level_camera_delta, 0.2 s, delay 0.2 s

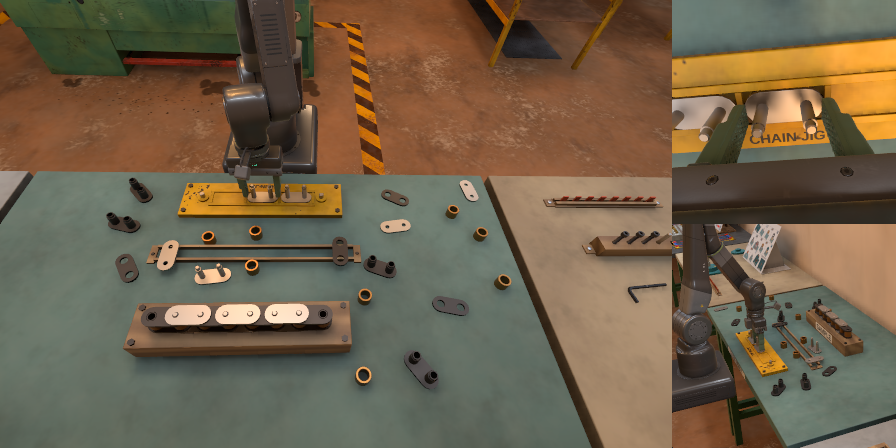R -147 586 527, 0 100 0, -100 0 -3, 64. Base. Camera 626, 4 80 60, 100 -5 0

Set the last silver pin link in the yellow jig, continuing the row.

R499465498 B500500500
